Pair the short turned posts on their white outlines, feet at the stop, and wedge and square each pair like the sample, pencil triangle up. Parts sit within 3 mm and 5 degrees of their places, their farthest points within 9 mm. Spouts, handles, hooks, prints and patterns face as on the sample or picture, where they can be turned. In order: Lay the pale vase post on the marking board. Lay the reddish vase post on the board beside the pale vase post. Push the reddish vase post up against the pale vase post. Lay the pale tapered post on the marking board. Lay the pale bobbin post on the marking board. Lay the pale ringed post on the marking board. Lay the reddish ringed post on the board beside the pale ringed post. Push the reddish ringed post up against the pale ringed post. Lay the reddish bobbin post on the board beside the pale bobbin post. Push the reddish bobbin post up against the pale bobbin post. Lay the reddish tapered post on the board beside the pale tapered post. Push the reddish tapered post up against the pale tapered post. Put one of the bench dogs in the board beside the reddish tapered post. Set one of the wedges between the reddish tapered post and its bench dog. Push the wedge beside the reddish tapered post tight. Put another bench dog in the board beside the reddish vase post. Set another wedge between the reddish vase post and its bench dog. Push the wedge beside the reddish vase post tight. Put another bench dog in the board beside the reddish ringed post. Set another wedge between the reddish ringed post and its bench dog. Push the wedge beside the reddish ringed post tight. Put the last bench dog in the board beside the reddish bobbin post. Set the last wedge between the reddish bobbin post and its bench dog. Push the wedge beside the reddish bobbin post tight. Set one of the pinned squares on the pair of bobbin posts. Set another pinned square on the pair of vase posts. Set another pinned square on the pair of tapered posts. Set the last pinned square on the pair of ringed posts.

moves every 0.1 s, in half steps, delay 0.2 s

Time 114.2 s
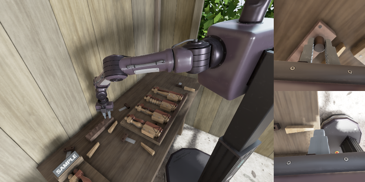C536 R627655494500600500583500445000e691554475 L435672413500600500600500501021e474556366

L514434502
L527438510500502500500
L558454527500508500500
L589472540497512500500
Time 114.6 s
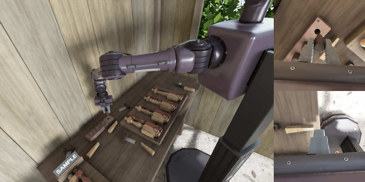C536 R627655494500600500583500445000e691554475 L438658414500600501600500500021e473551359

L603486545497512500500
L607494547500512500500
L608498549500514500500e500496534
L607498547502514499500e498496546
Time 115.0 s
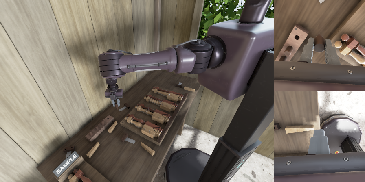C536 R627655494500600500583500445000e691554475 L459654424500600500600500491021e473550360

L607498547502512499500
L607500547500512500500
L607500547500514500500
L607500547500514500500
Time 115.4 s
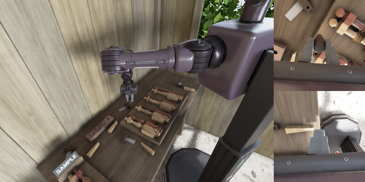C536 R627655494500600500583500445000e691554475 L483654435500600500598500481021e474550370

L607498547500512500500e518502585
L606498546500512500500
L605498548502514499500
L606500546500514497500
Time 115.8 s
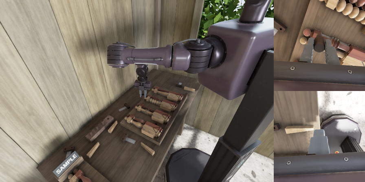C536 R627655494500600500583500445000e691554475 L506655446499600500596501471021e477550388

L606498546500514500500
L606498546500512500500
L605498548500512500500
L605500548502514499500e572510584
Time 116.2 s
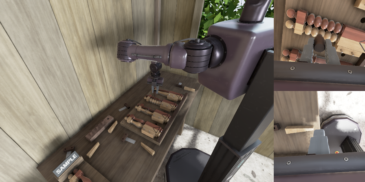C536 R627655494500600500583500445000e691554475 L530655457500600500592500461021e487554406

L604500547502514499500e577508578
L603500545500514500500e580510568
L603502545500512500500e589512564
L600510545502512499500
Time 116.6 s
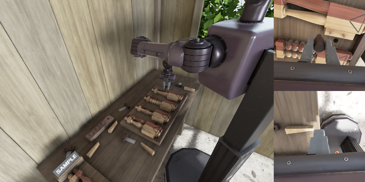C536 R627656494500600500583500445000e691554475 L553655468500600499588500452021e503556423

L588530538502512499500
L570548529502510499500
L540548516
L513536505
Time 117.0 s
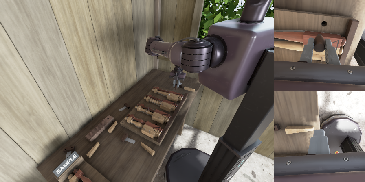C536 R627655494500600500583500445000e691554475 L573662477500600499583500444021e523561433

L500518500
L498506497
hold
hold
